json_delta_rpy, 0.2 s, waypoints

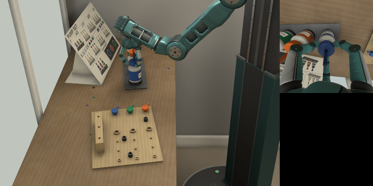R 290 -428 125, -3 -4 -100, 85 52 -5, 42, tips 0 -30 152, 26 15 152, -23 14 152. Base. Camera 1085 1072 1094, -40 -73 -56, -86 51 -5

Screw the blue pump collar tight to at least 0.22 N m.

{"arm": {"position": {"x": -0.2, "y": 0.7, "z": -0.3}, "rotation": {"roll": 0.0, "pitch": 0.0, "yaw": 4.0}, "grip": 0.30, "thumb": {"thumb_x": 0.0, "thumb_y": -1.0, "thumb_z": -0.2}, "index": {"index_x": 0.7, "index_y": 0.8, "index_z": -0.2}, "middle": {"middle_x": -0.6, "middle_y": 0.3, "middle_z": -0.3}}, "base": {"forward": 0.1, "left": 0.0, "turn_left": 0.0}}
